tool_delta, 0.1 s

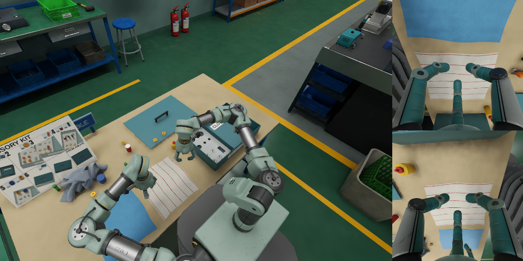R -14 911 577, 0 100 0, 19 0 -98, 37, tips 0 -27 146, 23 13 146, -23 13 146. L -191 951 407, 0 100 0, -96 0 28, 37, tips 0 27 146, 23 -13 147, -23 -13 147. Base. Camera 1062, 4 77 64, 100 -5 0

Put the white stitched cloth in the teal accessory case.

R485509542499499495501t500499500i500500500m500500500 L495498525500500500501t500499500i500500500m500500500 B500500500
